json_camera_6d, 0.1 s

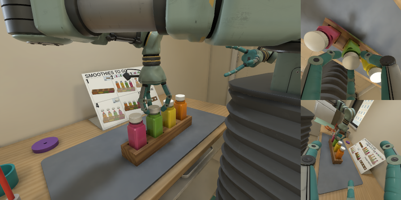R 401 -185 681, -95 22 -24, -30 -30 91, 142, tips 0 -82 147, 71 41 147, -71 41 147. L 11 27 515, 5 95 31, -36 -27 89, 52, tips 0 34 147, 29 -17 146, -29 -17 146. Base. Camera 346, -5 -95 -31
{"right": {"position": [0.401, -0.185, 0.681], "rotation": [-0.123, -0.930, -0.347, -0.299, -0.299, 0.906], "gripper": 0.142, "thumb": [0.000, -0.082, 0.147], "index": [0.071, 0.041, 0.147], "middle": [-0.071, 0.041, 0.147]}, "left": {"position": [0.011, 0.027, 0.515], "rotation": [-0.933, 0.150, -0.326, -0.356, -0.272, 0.894], "gripper": 0.052, "thumb": [0.000, 0.034, 0.147], "index": [0.029, -0.017, 0.146], "middle": [-0.029, -0.017, 0.146]}, "base": [0.000, 0.000, 0.000]}

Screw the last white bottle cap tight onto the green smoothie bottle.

{"right": {"position": [0.401, -0.185, 0.681], "rotation": [-0.124, -0.929, -0.348, -0.299, -0.299, 0.906], "gripper": 0.142, "thumb": [0.000, -0.082, 0.147], "index": [0.071, 0.041, 0.147], "middle": [-0.071, 0.041, 0.147]}, "left": {"position": [0.011, 0.027, 0.516], "rotation": [-0.783, 0.229, -0.579, -0.620, -0.219, 0.753], "gripper": 0.051, "thumb": [0.000, 0.034, 0.147], "index": [0.029, -0.016, 0.147], "middle": [-0.029, -0.017, 0.147]}, "base": [0.000, 0.000, 0.000]}
